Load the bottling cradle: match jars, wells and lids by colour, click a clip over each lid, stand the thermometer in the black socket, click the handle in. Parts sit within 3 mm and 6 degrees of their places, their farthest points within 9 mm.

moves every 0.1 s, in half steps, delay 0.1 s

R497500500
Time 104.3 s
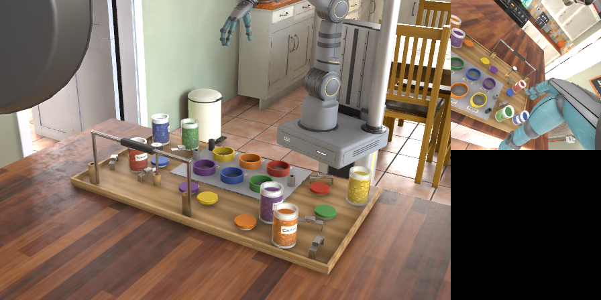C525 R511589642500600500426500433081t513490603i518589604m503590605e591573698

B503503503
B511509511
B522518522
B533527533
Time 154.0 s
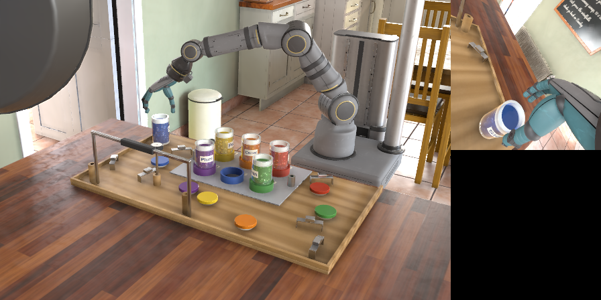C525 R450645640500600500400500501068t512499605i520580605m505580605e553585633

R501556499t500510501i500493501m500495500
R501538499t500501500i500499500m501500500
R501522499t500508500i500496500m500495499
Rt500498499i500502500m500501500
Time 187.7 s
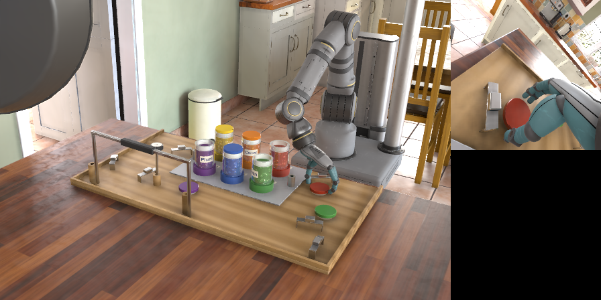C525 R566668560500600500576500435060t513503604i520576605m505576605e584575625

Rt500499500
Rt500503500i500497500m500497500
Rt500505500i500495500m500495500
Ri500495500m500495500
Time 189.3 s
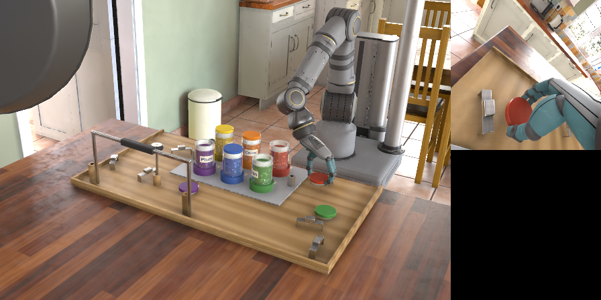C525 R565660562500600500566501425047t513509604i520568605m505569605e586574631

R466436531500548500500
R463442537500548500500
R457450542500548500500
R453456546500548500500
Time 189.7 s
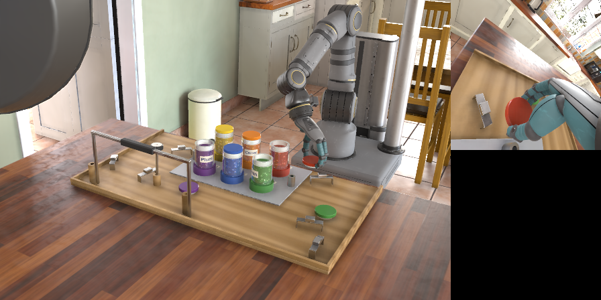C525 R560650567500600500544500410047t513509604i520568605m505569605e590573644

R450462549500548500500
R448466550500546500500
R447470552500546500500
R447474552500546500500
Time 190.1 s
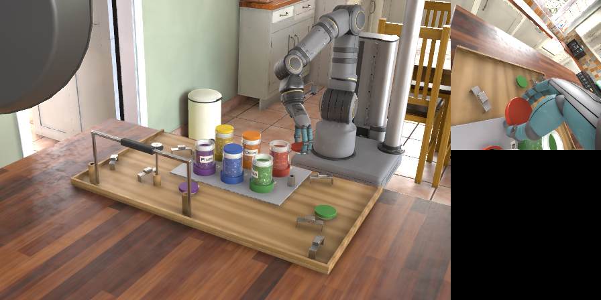C525 R553645573500600500522500402047t513509604i520568605m505569605e594575654

R446480553500548500500
R447488552500546500500
R454506545501540499500
R463520534503532500500
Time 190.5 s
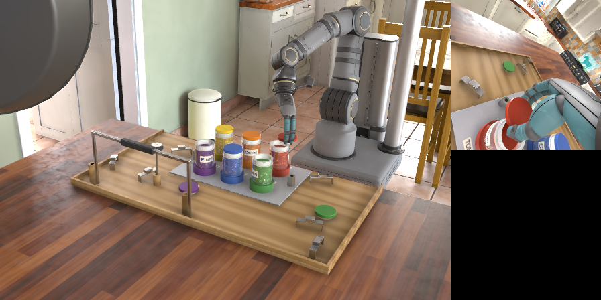C525 R544641583500600500493500400047t513509604i520568605m505569605e600577659

R478522520503520500500
R487514509
R494504503500504500500
hold
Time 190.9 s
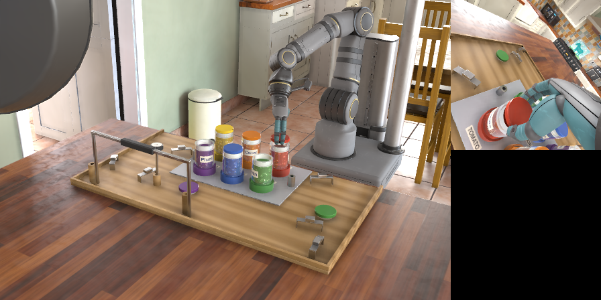C525 R541644587500600501482501402047t513509604i520568605m505569605e602577659

hold
R499500499
hold
hold
R499502496
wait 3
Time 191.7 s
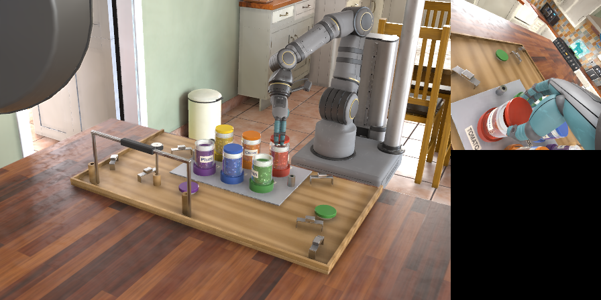C525 R540644586500600500482500402047t513509604i520568605m505569605e602577659

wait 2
R500502500
R500506500
R499512501
R497516500
R497518500
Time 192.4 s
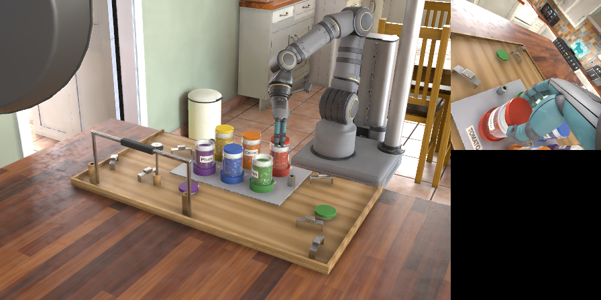C525 R541645586500600500482500402047t513509604i520568605m505569605e602577659

hold
hold
hold
Rt500514498i499493499m500493498
Rt500505500i500498500m500498500
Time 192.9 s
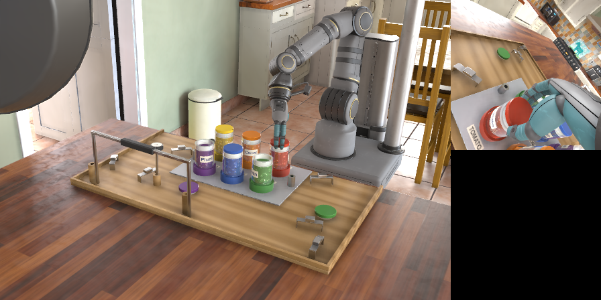C525 R541647586500600500482500402047t513509604i520568605m505569605e601577658

Rt500499500i500501500m500501500
Ri500501500m500501500
Rt500499500i500502500m500502500
R500496497t500498500i500503500m500502500
R502476493t500495500i500506500m500506500
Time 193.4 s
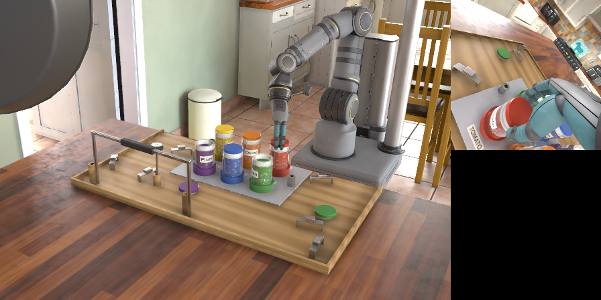C525 R541647586500600500482500402051t512507604i520571605m505571605e601577658

R506456480t500492500i500508500m500508500
R520454448t500494500m500506500
R536468409t500497500
R549494382
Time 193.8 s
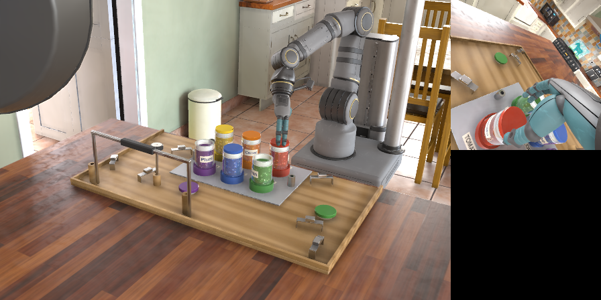C525 R542642584500600500481500402065t512500605i520578606m505578605e602577658

R555518368
R558536365
R558546365
R558552365
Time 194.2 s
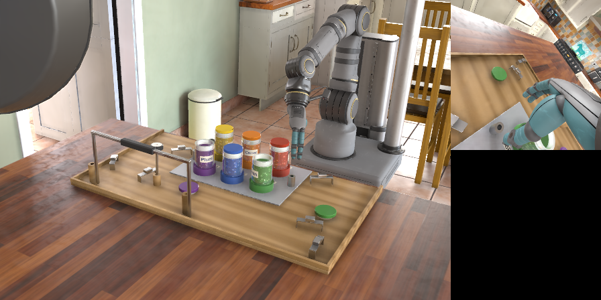C525 R550643565500600501482501402067t512499604i520579605m505579605e597574650

R558558368
R556564372
R550570380
R541572405
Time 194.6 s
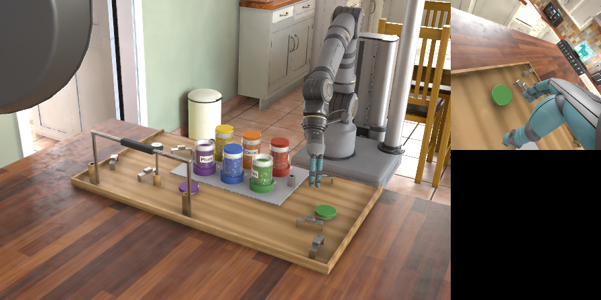C525 R560653541500600501481501402067t512499604i520579605m505579605e590573635

R530566432
R517546462
hold
R500508494499500501500
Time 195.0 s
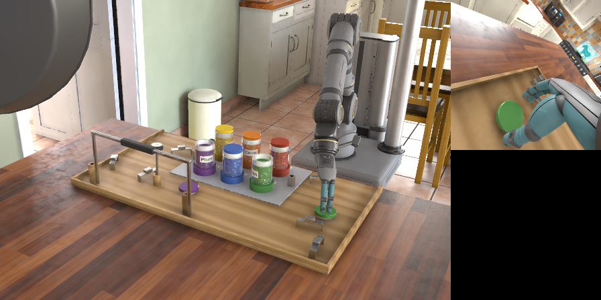C525 R565662531500600501482501402067t512499604i520579605m505579605e585575622

hold
hold
hold
R499514501
R497526503t500503500i500498500m500497500
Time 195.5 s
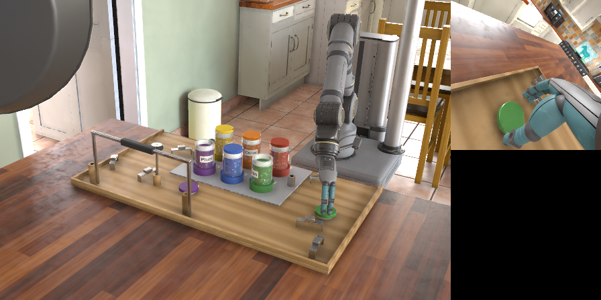C525 R565663530500600500482500402067t512499604i520579605m505579605e585576621

R497534503i500499500m500499500
R499532501t501509501i499496501m500496500
R499522501t500501500i499500500m500499500
Rt500507500i500497500m500496500
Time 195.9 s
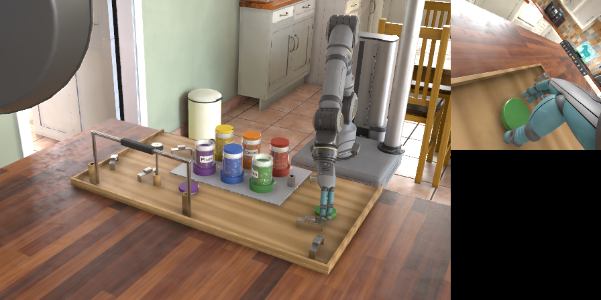C525 R565668530500600500482500402061t513503605i520577606m505577605e584576619

Rt500498499i500501499m501500500
Rt500501500i500501500m500498500
Rt500507500i500496500m500494500
Rt500505500m500495500
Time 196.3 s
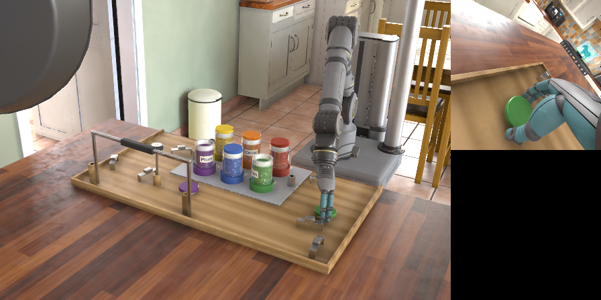C525 R565669531500600500482500402057t513506604i520577605m506574605e583577618

Rm500495500
Rt500498500i500496500m500501500
Ri500496500m500501500
Ri500499500
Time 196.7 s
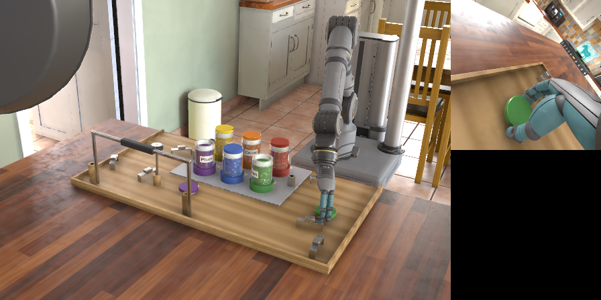C525 R565669531500600500482500402051t513507605i520571606m505571606e583577618

Rt500508500i500499500m500496500
Rt501515499i500496500m500492499
Rt501519497i499492499m500490498
R500496500
R497478500500504500500t501518497i499490499m500489498
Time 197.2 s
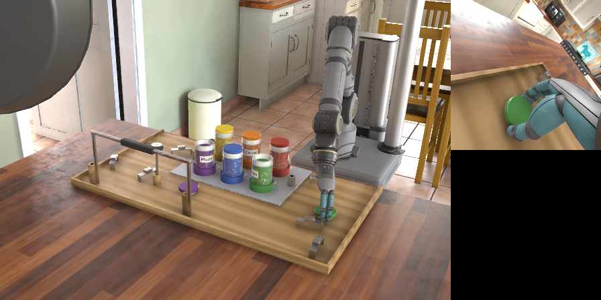C525 R565669531500600500482500402047t513510605i520571605m505570605e583577618

R493456504500508500500
R480426516500516500500
R463406531500524500500m500490498
R443402550500530500500
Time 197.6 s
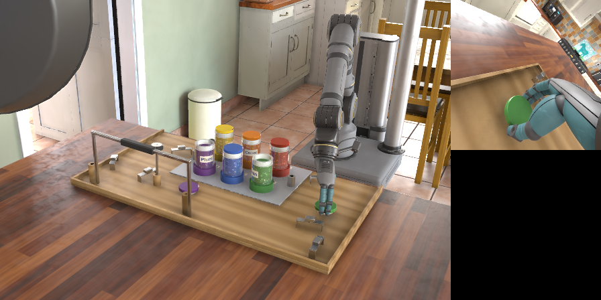C525 R564664531500600500478500402047t513510604i520570605m505569605e585576621

R427410565500534500500
R412426576500534500500
R405440583500534500500
R400452584501534499500
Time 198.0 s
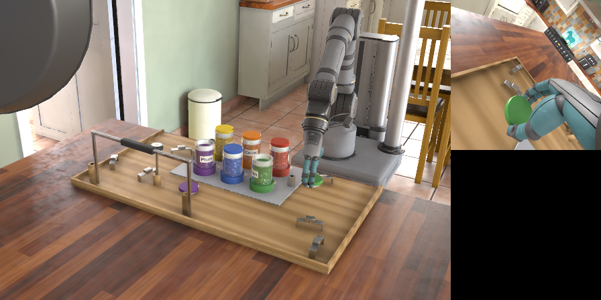C525 R554649540500600500462500408047t513510604i520570605m505569605e589573633

R397460586501534499500
R397470586500534500500
R402482585500532500500
R421502570501526501500
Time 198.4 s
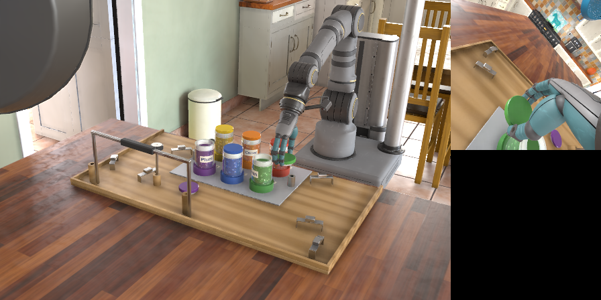C525 R538642553500600500445500416047t513510604i520570605m505569605e591573640

R443518550501518501500
R468520527501512501500
R484514512
hold
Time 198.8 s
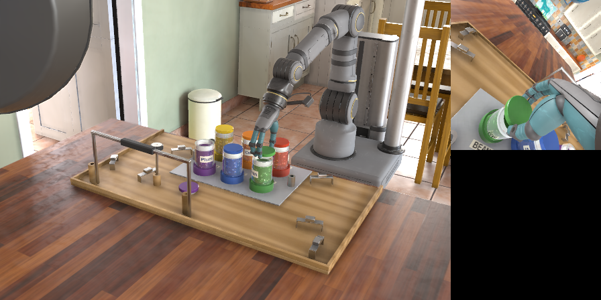C525 R527643563500600500436500424047t513510604i520570605m505569605e591573642

hold
hold
R499502501
R499504501
R497508503
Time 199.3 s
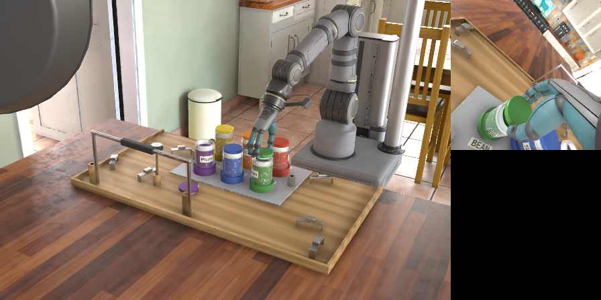C525 R527644564500600500434500424047t513510604i520570605m505569605e591573641

R499512501
R499516501
R500518500
R499514499
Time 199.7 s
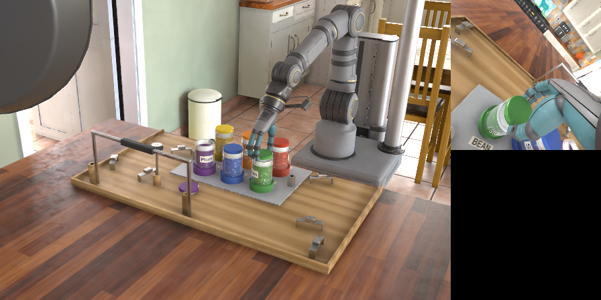C525 R527646564500600500434500424047t513510604i520570605m505569605e590573641

hold
hold
hold
Rt500509499i500495500m500495499
R500502500t500501500i500500501m500499500
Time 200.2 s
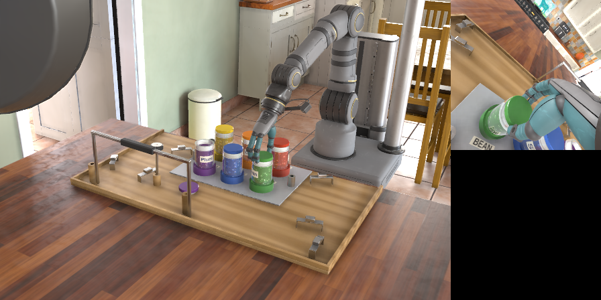C525 R527647564500600500434500424047t513510604i520570605m505569605e590573641

Rt500499500i500501500m500501500
Rt500499500i500502500m500502500
Rt500498500i500502500m500502500
R497498500t500498500i500503500m500503500
R492478500t500491500i499508500m500508500
R479458498t500493500i500507500m500506500
